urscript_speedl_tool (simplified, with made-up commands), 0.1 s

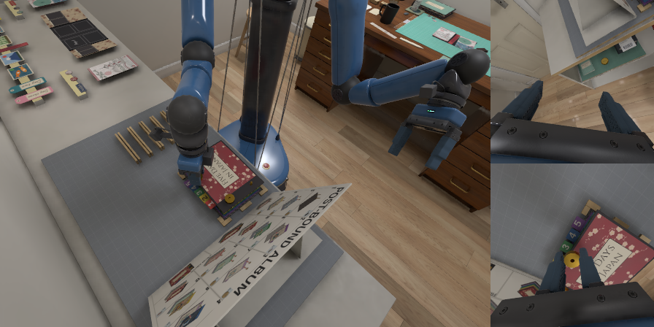R -84 565 342, 0 100 0, 12 0 99, 26. L 446 445 350, -35 71 -62, -22 58 79, 94. Base. Camera 670, 7 82 57, 100 -8 0

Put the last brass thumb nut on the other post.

right: speedl(in_tool([-0.172, 0.004, -0.008, -0.01, 0.00, -1.86]), a=5)
right: rq_move(213)
left: speedl(in_tool([0.000, 0.000, 0.000, 0.00, 0.00, 0.00]), a=5)
left: rq_move(0)
set_base([0.000, 0.000, 0.00])
